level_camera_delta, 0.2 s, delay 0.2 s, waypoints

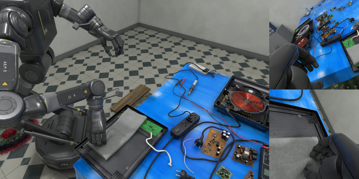R -137 636 450, 1 100 -4, 13 -4 -99, 31, tips 15 24 124, 21 69 125, 4 70 125, -13 71 122, -28 72 109. L -105 401 775, 23 97 -13, -84 26 47, 28, tips 15 -25 124, 21 -68 125, 4 -68 125, -12 -69 122, -28 -71 109. Camera 667, 0 63 78, 100 0 0

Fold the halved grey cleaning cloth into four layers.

R501502500500500500490t500506500i500496500m500495500r500494500l500495500 L500500500500500499500t500500500i500500500m500499500r500500500l500500501
